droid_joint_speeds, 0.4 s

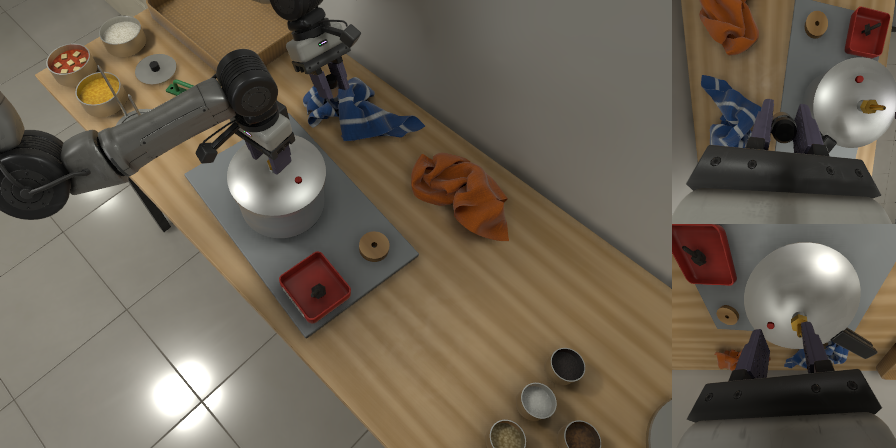R joints 25 7 -69 99 -157 97 157, 332 57 215, 7 3 -100, -99 -7 -7, 42. L joints -28 -10 9 128 9 -68 156, 305 237 226, 54 -8 -84, -15 -99 0, 27. Torso joints 695. Base. Camera 805 -232 959, -35 32 -88, 71 71 -2

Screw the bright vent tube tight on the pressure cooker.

[0.07, 0.46, 0.09, 0.23, -0.20, -0.59, -0.11, 0.55, 0.06, 0.11, -0.43, -0.07, 0.03, -0.11, -0.28, 1.00, 0.001, 0.000, 0.000, 0.000]
